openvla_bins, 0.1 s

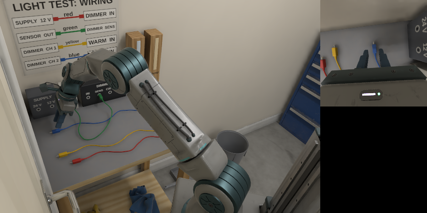R -406 62 1020, -43 81 40, -46 -58 67, 28. Base. Camera 1616, 8 -78 -62

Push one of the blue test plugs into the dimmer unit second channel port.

126 134 132 128 127 127 65 128 128 128
